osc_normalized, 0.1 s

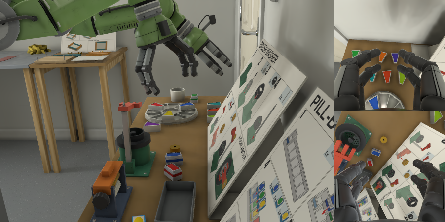R 522 33 1000, 27 -1 -96, 74 65 20, 93, tips 18 -55 147, 18 55 147, -18 55 147, -18 -55 147. L 654 313 969, 71 4 -70, 5 -100 0, 34, tips 18 25 147, 18 -25 146, -18 -25 146, -18 25 146. Base. Camera 611 -721 1197, -13 93 -34, 99 12 -5

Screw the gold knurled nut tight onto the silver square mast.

[0.019, 0.018, -0.030, -0.067, 0.029, 0.284, -0.48, 0.000, 0.000, 0.000, 0.000, 0.000, 0.000, 0.000, 0.000, 0.000, 0.000, 0.000, 0.000, 0.000, 0.000, 0.000, 0.000, 0.000, 0.000, 0.46, 0.000, 0.000, 0.000, 0.000, 0.000, 0.000, 0.000, 0.000, 0.000, 0.000, 0.000, 0.000, 0.000, 0.000, 0.000]
